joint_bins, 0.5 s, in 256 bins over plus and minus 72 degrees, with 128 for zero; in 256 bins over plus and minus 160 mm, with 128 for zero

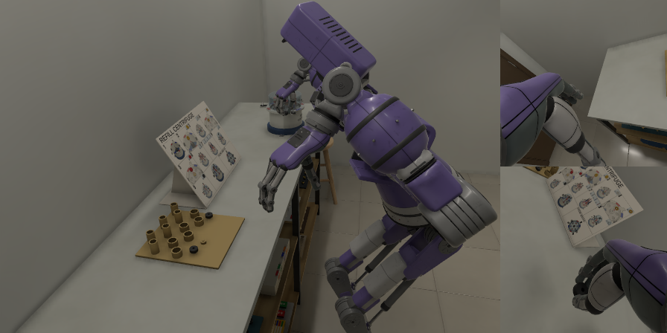R joints -19 54 86 95 96 -94 -54, 245 -600 165, 6 -10 -99, 91 41 1, 18, tips 15 29 124, 24 62 125, 6 63 125, -10 43 56. L joints 138 97 -56 129 90 -108 49, 330 400 340, 0 0 -100, -92 -39 0, 96, tips 15 12 123, 21 -106 124, 4 -106 125, -13 -107 122. Torso joints 369. Base. Camera 394 1044 731, 2 -89 -45, -100 2 -7

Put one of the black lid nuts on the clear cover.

125 143 139 80 124 117 97 8 128 128 128 128 128 128 128 128 128 128 128 128 128 128 128 128 128 128 128 255 128 128 128 128 128 128 128 128 128 128 128 128 128 128 128 128
